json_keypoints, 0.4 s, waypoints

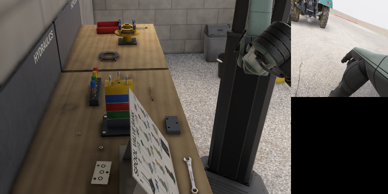R 578 298 345, -28 12 -95, 2 99 12, 83, tips 19 -13 147, 19 125 148, 8 52 90, -14 48 80. Base. Camera 1259 194 733, -75 -43 -50, -50 87 1
{"arm": {"points": [612.2, 283.5, 458.7, 577.2, 247.0, 338.4, 579.1, 349.0, 350.8], "thumb": [19.5, -13.0, 147.5], "index": [19.4, 125.2, 148.2], "middle": [7.8, 52.5, 89.5], "ring": [-13.5, 48.1, 79.6]}, "base": [0.0, 0.0, 0.000]}

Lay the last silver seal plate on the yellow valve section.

{"arm": {"points": [612.1, 283.8, 459.2, 576.3, 247.1, 339.1, 578.2, 349.2, 351.4], "thumb": [19.5, -13.2, 147.7], "index": [19.3, 125.1, 148.2], "middle": [7.8, 52.6, 89.5], "ring": [-13.5, 48.1, 79.7]}, "base": [57.3, -6.2, -0.222]}
